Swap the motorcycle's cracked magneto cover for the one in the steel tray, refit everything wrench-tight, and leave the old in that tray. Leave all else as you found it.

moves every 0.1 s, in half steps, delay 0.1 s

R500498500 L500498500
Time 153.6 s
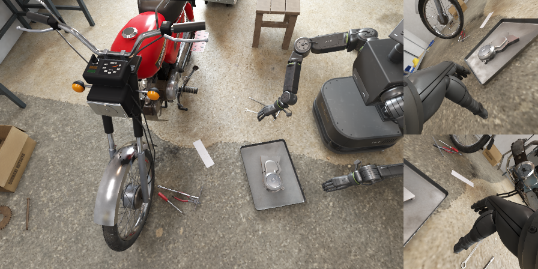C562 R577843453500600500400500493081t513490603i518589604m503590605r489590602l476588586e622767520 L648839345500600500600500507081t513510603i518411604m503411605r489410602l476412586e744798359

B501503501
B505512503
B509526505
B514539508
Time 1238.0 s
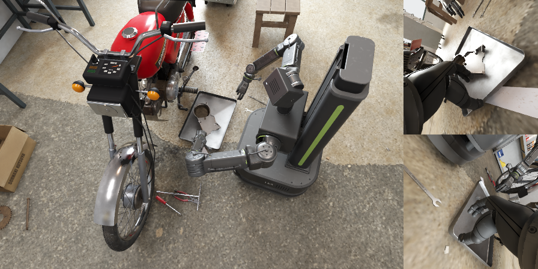C562 R542864516472596510464500407050t513508604i520570605m505571605r492534556l482533550e613771530 L472864431472596510464500407050t513492604i519430605m505430605r491466556l482467551e475770353

R397524542t500506500 L471542515t500495500i500505500m500505500
R384526547t502522496i499489499m500490498r500500498l500500498 L471546515t500499500i500501500m500501500
R380528549502498501500t500502500i500498500m500497500r500499500l501500500 L474548512t500486498i500507499m500507498r500500498l500500499
R379526551t500508498i499494499m500494499r500500499l500500499 L481544510t499499500i500501500m500501500r500500499
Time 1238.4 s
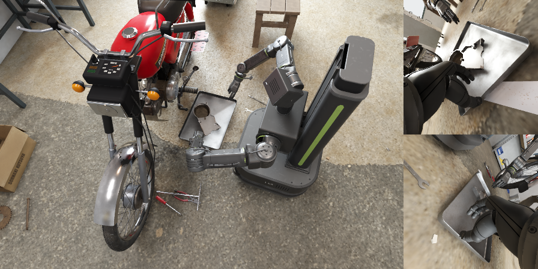C562 R526868522473596510464499407034t513517604i520564605m505565605r492534555l482533550e598776533 L468871434472596510464500407039t513487604i519435606m505435605r491466556l482467551e475773360

R381528548t499491501i500503500m500503501r500500501l500500501e388560482 L489540506t500490499i500506499m500506499
R403536538e409568473 L497536503t500504501i500498500m500498501
R432546526e429568469 L500532500
R466554515e451562471 L498530499
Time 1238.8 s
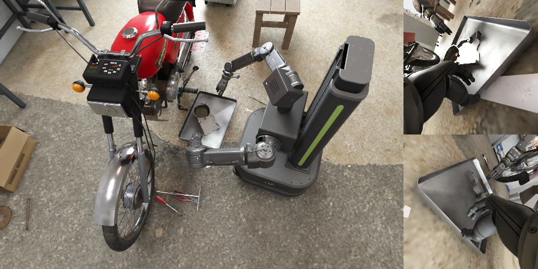C562 R506873530472596510465499406032t513518604i520562605m505563605r492534555l482533550e579785530 L465878435473596510464500407027t513480604i519440605m505439605r491467555l482467550e476778364

R486554507e470554474 L500526500t500503500
R497546503e483546477 L500522500
R500534500e489536482 L500516500
R500520500 L500510500
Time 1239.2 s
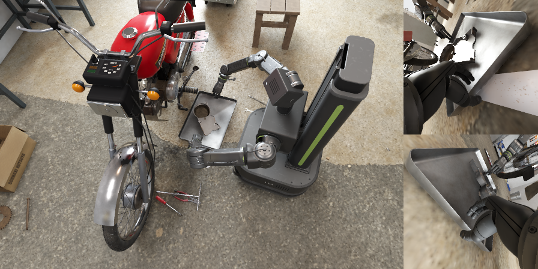C562 R502882532472596510465499406036t513515604i520563605m505564605r492534555l482533550e572795526 L465883435472596510464500407035t513485605i519437605m505437605r491467555l482467550e476782365

hold
hold
hold
hold
hold
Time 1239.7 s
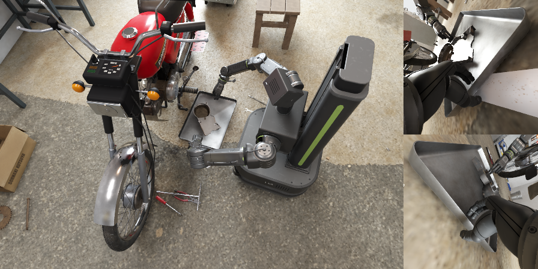C562 R502885532472595510465500406036t513515604i520563605m505564605r492534555l482533550e572798524 L465885435472596510464500407036t513485605i519437605m505437605r491467555l482467550e477783366

hold
R502496501
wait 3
Rt500503500i500498500m500497500 Lt500497500i500502500m500503500
Rt500505500i500496500m500495500 Lt500494500i500504500m500505500
Lm500505500
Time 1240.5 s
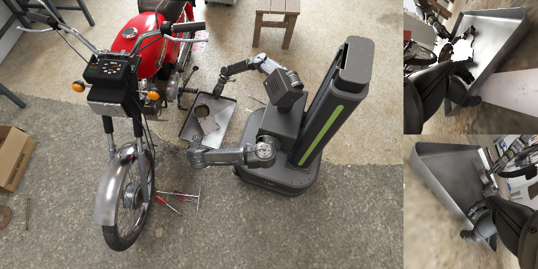C562 R502885532472595510465500406035t513516604i520563605m505563605r492534555l482533550e572797524 L465885435472596510464500407035t513485605i519437605m505437605r491467555l482467550e477783366

Rt500504500i500496500m500495500 Lt500495500i500504500m500505500
Rt500503500i500496500m500495500 Lt500496500i500504500m500505500
Rt500503500i500496500m500495500 Lt500496500i500504500m500505500
Rt500503500i500496500m500495500 Lt500496500i500504500m500505500
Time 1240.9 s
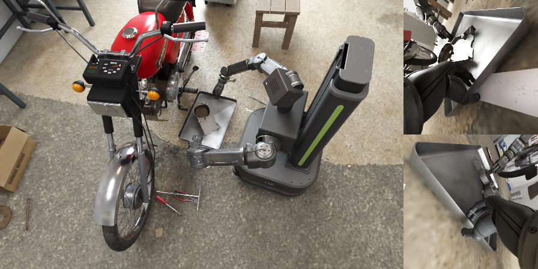C562 R502885532472595510465500406024t513521604i520558605m505557605r492534555l482533550e572797524 L465885435472596510464500407023t513478605i519442605m505444605r491467555l482467550e477783366

Rt500503500i500496500m500495500 Lt500496500i500504500m500505500
Rt500504500i500496500m500495500 Lt500495500i500504500m500505500
Ri500496500m500495500 Lt500495500i500504500m500505500
Rt500504500i500496500m500495500 Lt500495500i500504500m500505500
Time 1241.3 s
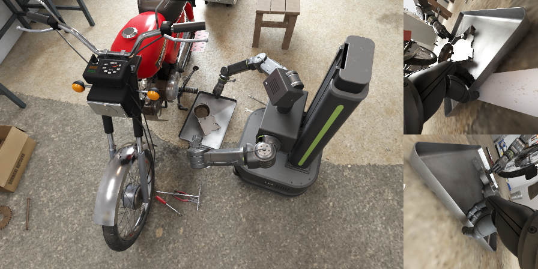C562 R502885532472595510465500406017t513524604i520553605m505552605r492534555l482533550e572797524 L465885435472596510464500407014t513474605i519446605m505449605r491467555l482467550e477783366

Rt500504500i500496500m500495500 Lt500495500i500504500m500505500
Rt500504500i500496500m500495500 Lt500495500i500504500m500506500
Rt500504500i500496500m500495500 Lt500495500i500504500m500501500
Rt500504500i500495500 Lt500498500i500505500m500500499
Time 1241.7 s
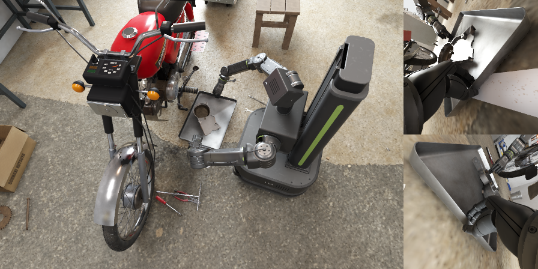C562 R502885532472595510465500406007t513528604i520549605m505546605r492534555l482533550e572797524 L465885435472596510464500407003t513469605i520451605m505454606r491467555l482467550e477783366

Rt500504500i500495500m500500499 Lt500500499i500505500
Rt500501500i500498500m500498499 Lt500489496i499504498m499507497
Rt502519492i498492496m499488494r500500499l501500499 Lt503469484i497513493m498516491r500499498l501500499
Rt505536478i495483490m498479487r500500497l501500498 Lt507456469i495521487m498523485r500500497l501500498
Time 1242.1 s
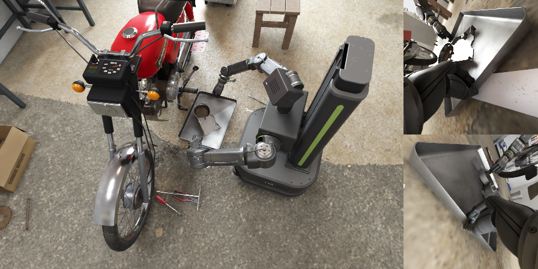C562 R502885532472595510465500406001t513531605i520544606m505545606r492534555l482533550e572797524 L465885435472596510464500407000t513467605i520455606m505455605r491467555l482467550e477783366

Rt508544464i494477484m497474480 Lt509454462i495523485m497525482
Rt508543465i494478486l500500498 Lr500500498l501500498
Rt508543465i493478486m497474480r500500498l500500498 Lr500500498l501500498
Rr500500498 Li495523486r500500498
Rr500500498l501500498 Lr500500498l500500498
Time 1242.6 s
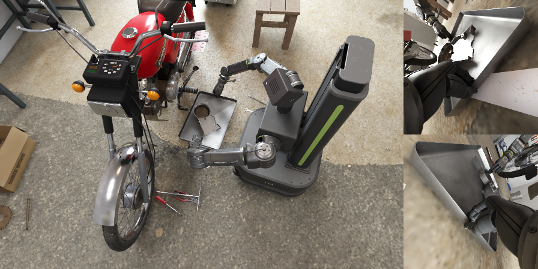C562 R502885532472595510465500406000t513534604i520543604m505543606r492534552l482533547e572797524 L465885435472596510464500407000t513465604i519456604m505456605r492466551l483467547e477783366

hold
Rr500500498l500501498 Lr500499498l500500498
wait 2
R501490498r500501498l500501499 L503490500
R505480497 L504480498r500499499l500499499
R508466497 L508468497
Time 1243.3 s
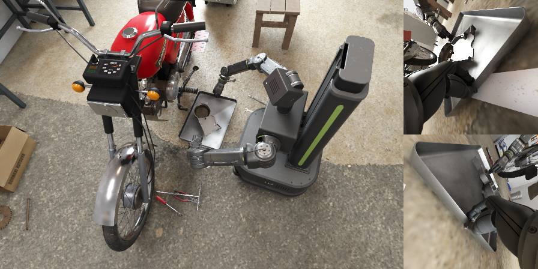C562 R502885532472595510465500406000t513534604i520543604m505543606r492534548l482534544e572797524 L465885435472596510464500407000t513465604i519456605m506456605r492466549l482467544e477783366

R508456497 L510458498
R510452495r499501499l500501499 L511450496
R510452495 L511450496t508456463r500499499l500499499
R508456497 L510454498
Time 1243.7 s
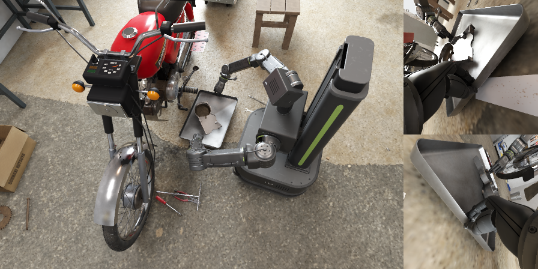C562 R503880532472595510465500406000t513534604i520543604m505543606r492535548l482535543e576793527 L466880434472596510464500407000t514465604i519456605m506456605r492465548l482466543e476780362

R505466497 L508466497
R504478498
L503488500
R501488498
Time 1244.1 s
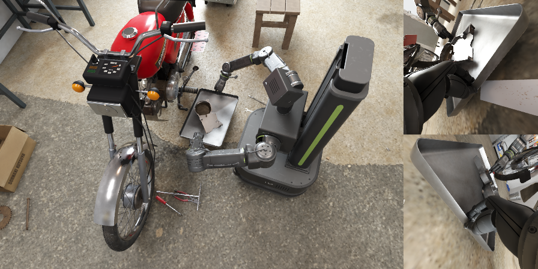C562 R505874531472595510465500406000t513534604i520543604m505543606r491536547l482536543e579790529 L468874434472596510464500407000t513464604i519456605m506456605r492464547l482465542e475776360

hold
hold
hold
hold
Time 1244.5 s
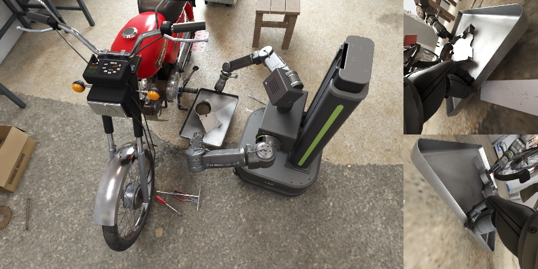C562 R505873531472595510465500406000t513534604i520543604m505543606r491536547l482536543e580789529 L468874434472596510464500407000t513465604i519456605m506456605r492464547l482465542e475775360

B498500501
B492499505
B483498511
B473497517
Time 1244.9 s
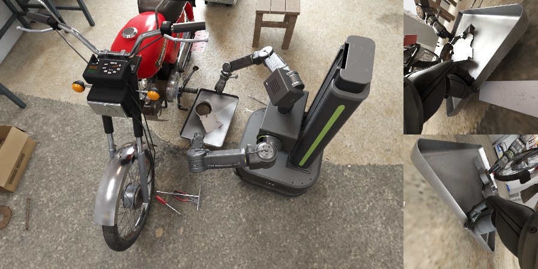C562 R505874530472596510466500406000t513534604i520543604m505542606r491536547l482536543e580789529 L469874432472596510465500406000t513465604i519456605m506456605r492464547l482465542e476775359

B464497523
B456495529
B449494533
B443493537
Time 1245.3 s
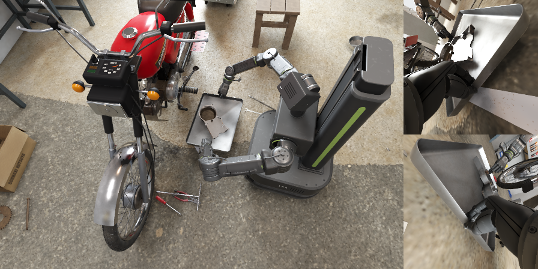C562 R512873520471595508472500404000t513534604i520543604m505542606r491536547l482536543e586789525 L483874420472596508472500404000t513465604i519456605m506456605r492464547l482465542e492775348

B437493541
B433492544
B429491546
B428490547
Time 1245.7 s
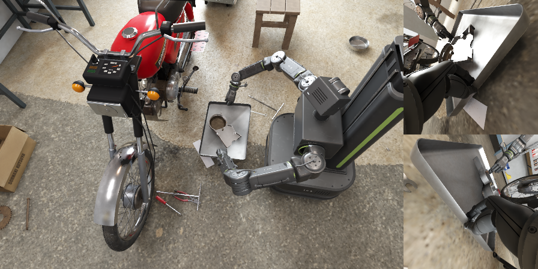C562 R524873504471595504484500401000t513534604i520543604m505542606r491536547l482536543e596789518 L507874401471596505483500401000t513465604i519456605m506456605r492464547l482465542e524775332

B427490547
B428491547
B429491546
B432491544
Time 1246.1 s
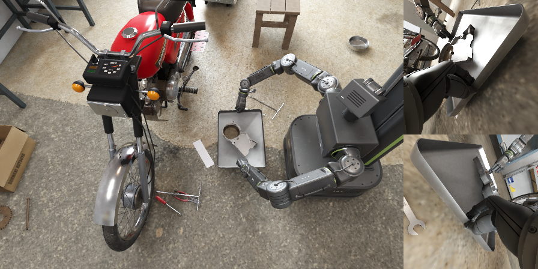C562 R540873488470595500498500400000t513534604i520543604m505542606r491536547l482536543e610789511 L537874384471596501497500400000t513465604i519456605m506456605r492464547l482465542e563775318

B437492541
Ri494479487r500501500 B442493538
B448494534
B455495529
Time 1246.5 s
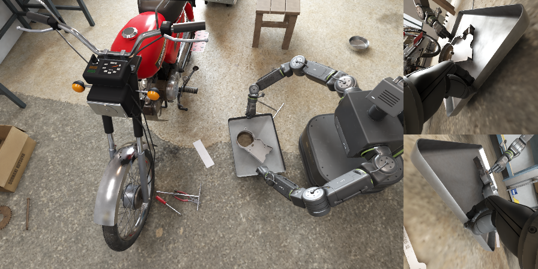C562 R554873477470595497508500400000t513534604i520543604m505542606r491536547l482536543e623789507 L562874373471596498507500400000t513465604i519456605m506456605r492464547l482465542e600775309

Lt507456464 B464496524
B473497518
B481498512
B490499506
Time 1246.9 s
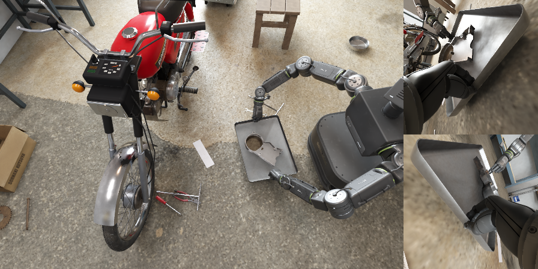C562 R564873470471595495516500401000t513534604i519543604m505543606r491536547l482536543e630789506 L580874367471596495515500401000t513465604i519456605m506456605r492464547l482465542e622775307

hold
hold
hold
hold
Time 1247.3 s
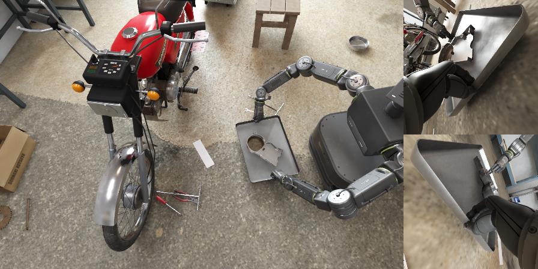C562 R565874470471596495516500401000t513534604i519543604m505542606r491536547l482536543e632789506 L582874367471596495515500401000t513465604i519456605m506456605r492464547l482465542e625775306

R503494481 L503494481
R506496463 L506498463
R510498437m497474479 L507500437
R512500423 L511502424
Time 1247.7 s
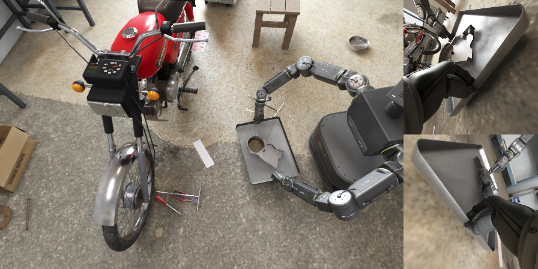C562 R566874466471595495516500401000t513534604i519543604m505543606r491536547l482536543e631790505 L582874363471596495515500401000t513465604i519456605m506456605r492464547l482465542e626775305

R513502413 L511502411
R512502410e479504482 L512502410
R512500407e474502478 L511502409e523490464
R512500407e471500475 L511502409500500500500e530500460
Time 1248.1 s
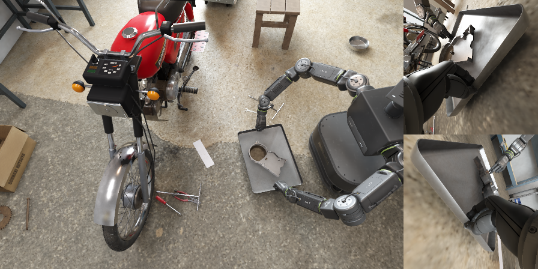C562 R568875454471596495516500401000t513534604i519543604m505543606r491536547l482536543e629790503 L584875351471596496515500401000t513465604i519456605m506456605r492464547l482465542e629772299

R514500408e470502471 L511502409e533506457
R513502413e471506469 L511506411e533510460
R511514427e474512466 L509516429e526522470
R508526448e480520469 L507528450e520534483
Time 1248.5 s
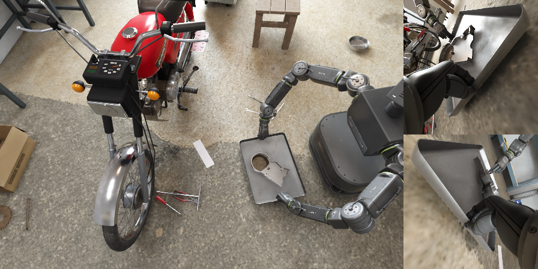C562 R570876438471596495516500401000t513534604i519543604m505543606r491536547l482536543e625791499 L586876336471596496515500401000t513465604i519456605m506456605r492464547l482465542e635772292

R505530473 L504532471e510538495
R502526489 L502526489e506534500
R500514497 L500514497
hold
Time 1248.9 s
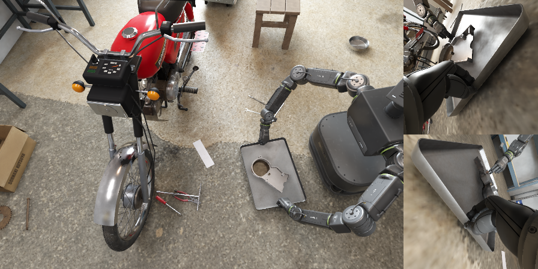C562 R571882432471596495516500401000t513534604i519543604m505543606r491536547l482536543e622794494 L587882329471596496515500401000t513465604i519456605m506456605r492464547l482465542e638777290

hold
R500494500
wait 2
R500496500 L500496500
R500500500 L500500500
R500504500 L500504500
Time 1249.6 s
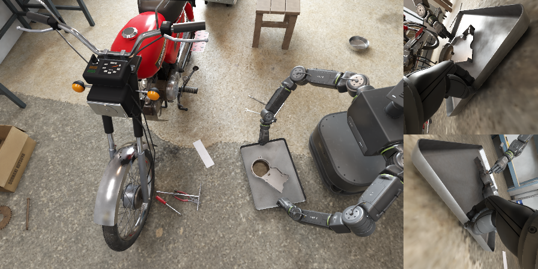C562 R571883432471595495516500401000t513534604i519543604m505543606r491536547l482536543e622795494 L587883329471596496515500401000t513465604i519456605m506456605r492464547l482465542e638779290

R500508500 L500506500
R500510500 L502508501e503522500
R500510500 L502510501
R500508500 L500510500
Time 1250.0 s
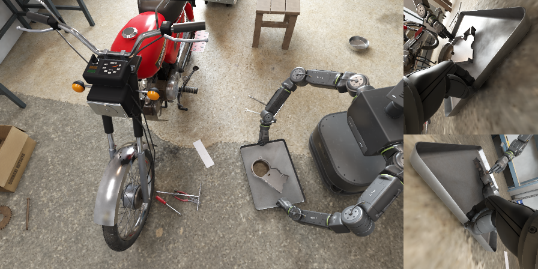C562 R571885432471595495516500401000t513534604i519543604m505542606r491536547l482536543e623797493 L587885329471596496515500401000t513465604i519456605m506456605r492464547l482465542e638781291

R501512498i495480488m496473478 L500512500
R500496500 L502494501
L503494500
hold
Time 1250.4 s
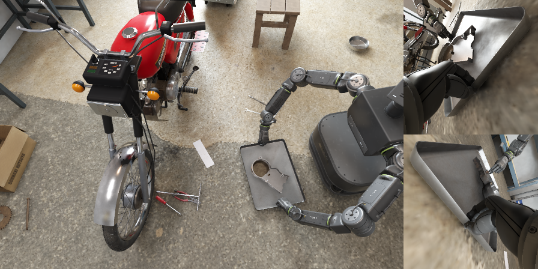C562 R570885432470595495516500401000t513534604i519543604m505542605r491536547l482536543e623797493 L587885329470595496515500401000t513465604i519456605m505456605r492464547l482465542e639782290

hold
hold
Lt508456465i494524485m497525481
R500494500
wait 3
R500498500t505536476i496484492m497479485 L500500500t504464477i495518490m498520487
Rt501514495i499494498m499492496 Lt501486494i498507497m499507496
Rt500499500i500501500m500501500 Lt500501500i500499500m500499500
Rt500499500 L500500500t500501500
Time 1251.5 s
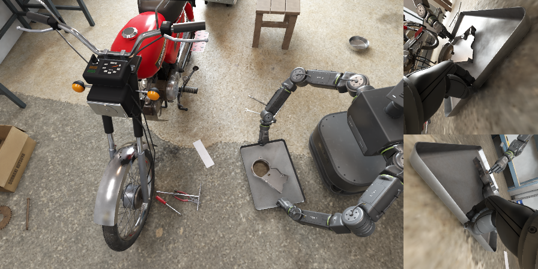C562 R571885432470595495516500401000t513533604i520543605m506543606r491536547l482536543e623797493 L587885329471595496515500401000t513465604i520456605m505456605r492464547l482465542e639782290

Rt500499499i500502499m500501499 Lt500501500i500498500m500498500
Rt500499499i500502499m500502499 Lt500501500i500498500m500498500
Rt500495500i500506500m500507500r500499501l500499501 Lt500505500i500494500m500494500r500501501l500500501
Rt500489501i500512501m500514500r500500503l500498504 Lt500512499i500488500m500489499r500502503l501502502
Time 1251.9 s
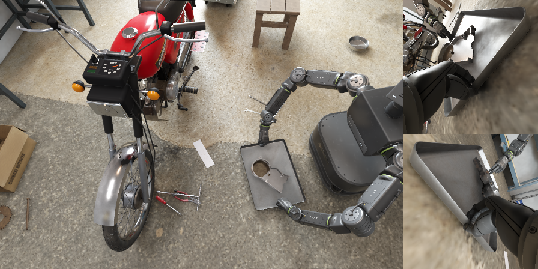C562 R571885432470595495516500401003t513530604i520546604m506546605r491536547l482536543e623797493 L587885329471596496515500401003t513468605i520453605m505453606r492464547l482465542e639782290

Rt500488501i500514501m500514500r500498505l500499503 Lt500514500i500487501m500487500r500502505l500501503
Ri500510501r500499503l501499504 Lt500510500i500491500m500491500l500501505
Rr500498503l500500502 Ll500501504
Rr500499503 Lr500500502l500500503
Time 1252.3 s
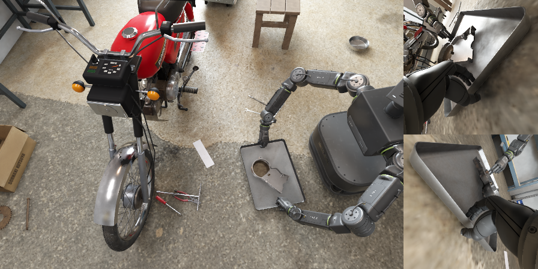C562 R571885432470595495516500401029t513519605i520560605m506560605r491535551l482534547e623797493 L587885329471596496515500401029t513481604i520440605m505440605r492466552l482466547e639782290

Rl500500501
Rl500500501 Lr500500502l500500501
Rr500500502 Lr500500503l501501502
Rl500500501
hold
Rl501499502
Rl501499501
hold
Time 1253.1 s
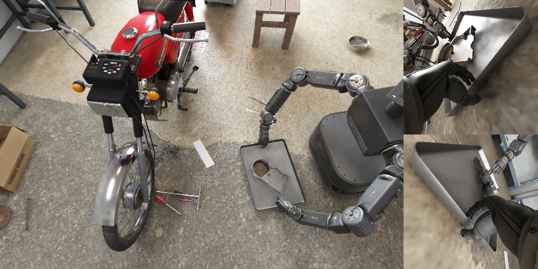C562 R571885432470595495516500401031t513518605i520561606m506561605r492533556l482533550e623797493 L587885329471596496515500401030t513482604i520439605m505439605r492466556l482468550e639782290

hold
R500476500t500495500i500505500m499505500 L500474500t500506500i500494500m500494500
R500450500t500490500i500511500m499511500 L500448500t500511500i500489500m500489500
R500416500t500486500i500514500m500514500 L500414500t500514500i500486500m500486500
R500396500 L500394500e507412480
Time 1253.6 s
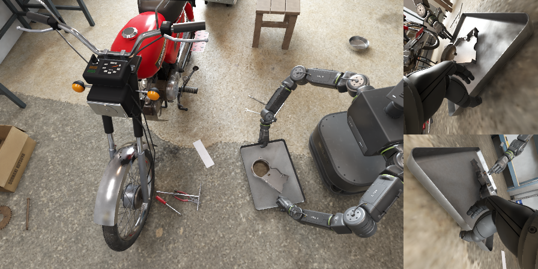C562 R571880432470595495516500401044t513512605i520568606m505568605r492533556l482533550e623795494 L587880329470595495515500401045t513489605i520432605m505432606r492466556l482468550e639779289

R500382500 L500382500
R500376500e505426534 L500378500e529414473
R503376500e508430531 L501378498e539424470
R501380498e510436528 L500380500e545434470
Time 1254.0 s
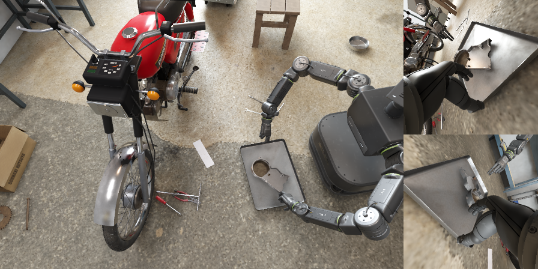C562 R570860432470595495516500401060t513503605i520575606m506575605r492533556l482533550e623783501 L587861329470595496515500401060t513497605i520424605m505425605r492466556l482468550e641763285

R501398498 L500396500e537448479
R500420500 L500420500e527460487
R500452500 L500452500e518478492
R500476500 L500476500
